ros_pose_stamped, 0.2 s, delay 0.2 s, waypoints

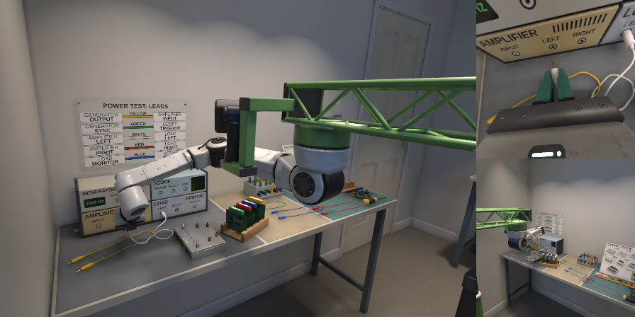R 849 398 59, 72 0 -69, 0 -100 0, 14. Base. Camera -114 539 548, 82 -53 -24, -54 -84 4
pose: {position: {x: 0.8491, y: 0.3979, z: 0.0590}, orientation: {x: -0.920, y: -0.001, z: -0.391, w: 0.001}}
gripper: {position: 0.0135}
base: {forward: 0.0000, left: 0.0000, turn_left: 0.000}

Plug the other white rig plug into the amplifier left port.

pose: {position: {x: 0.8640, y: 0.3974, z: 0.0542}, orientation: {x: -0.920, y: -0.001, z: -0.391, w: 0.001}}
gripper: {position: 0.0000}
base: {forward: 0.0001, left: 0.0009, turn_left: 0.000}
